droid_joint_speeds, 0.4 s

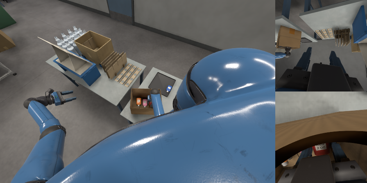R joints 26 -13 97 0 -84 6, 318 -332 48, 0 0 -100, -53 -85 0, 58. L joints 24 38 49 54 -99 71, 638 263 266, 16 -81 -57, 99 9 14, 56. Torso joints 800. Base. Head -30 62. Camera 86 -32 947, 41 -24 -88, -50 -86 0

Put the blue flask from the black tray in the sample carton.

[-0.06, -0.04, 0.35, 0.00, -0.31, 0.06, 0.41, 0.00, 0.00, 0.00, 0.00, 0.00, 0.00, 0.40, 0.000, 0.000, 0.000, 0.000, 0.00, 0.00]
